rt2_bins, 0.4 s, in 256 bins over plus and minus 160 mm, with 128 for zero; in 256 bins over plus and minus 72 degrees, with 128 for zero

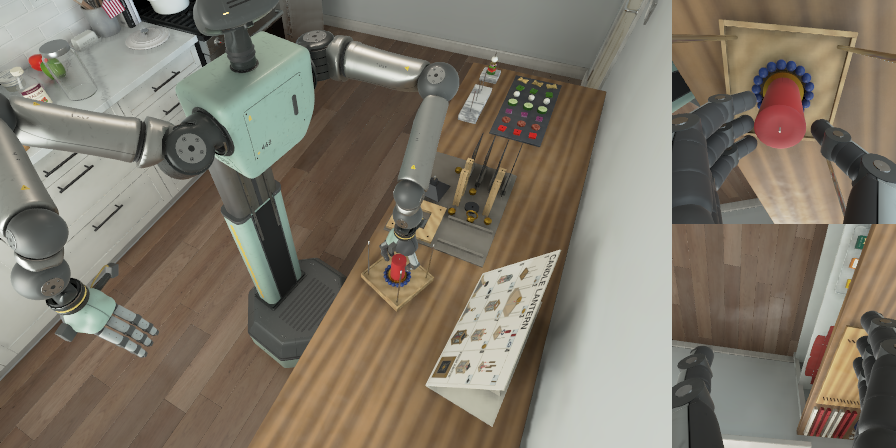R 202 -593 423, 1 0 -100, 91 41 1, 126, tips 0 -75 145, 23 74 147, 0 74 147, -23 74 147. L 487 65 121, -2 1 -100, 98 -20 -3, 51, tips 0 34 145, 23 -32 146, 0 -35 146, -23 -32 146. Base. Camera 792 -538 1188, -41 45 -80, 78 62 -6

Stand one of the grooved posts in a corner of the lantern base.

0 128 128 128 128 128 128 0 128 128 128 128 128 128 128 128 128 128 128 128 127 128 186 128 128 128 183 128 127 128 128 130 128 128 132 128 128 130 128 128 128 128
